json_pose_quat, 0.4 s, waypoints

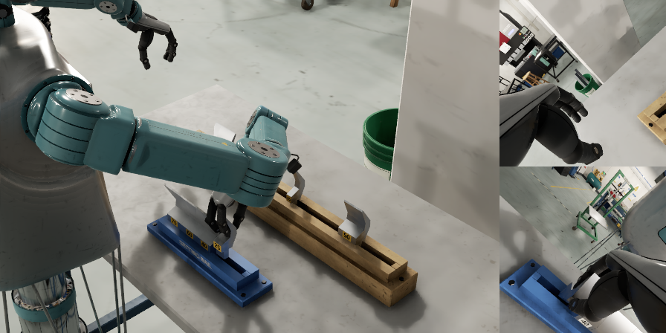R 356 -158 112, -3 2 -100, -99 -10 2, 11, tips 15 32 124, 21 57 125, 4 58 125. L 486 356 243, 0 0 -100, -99 -12 0, 50, tips 15 -14 124, 21 -79 125, 4 -79 125. Base. Camera -308 -1203 1111, 47 68 -57, 82 -57 -1
{"right": {"position": [0.356, -0.158, 0.112], "rotation": [0.000, 0.741, -0.671, -0.017], "gripper": 0.011, "thumb": [0.015, 0.032, 0.124], "index": [0.021, 0.057, 0.125], "middle": [0.004, 0.058, 0.125]}, "left": {"position": [0.486, 0.356, 0.243], "rotation": [0.002, -0.747, 0.665, 0.001], "gripper": 0.050, "thumb": [0.015, -0.014, 0.124], "index": [0.021, -0.079, 0.125], "middle": [0.004, -0.079, 0.125]}, "base": [0.000, 0.000, 0.000]}

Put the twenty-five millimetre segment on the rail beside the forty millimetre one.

{"right": {"position": [0.356, -0.158, 0.103], "rotation": [0.000, 0.739, -0.673, -0.020], "gripper": 0.000, "thumb": [0.017, 0.050, 0.118], "index": [0.020, 0.045, 0.120], "middle": [0.004, 0.053, 0.122]}, "left": {"index": [0.022, -0.079, 0.125]}}
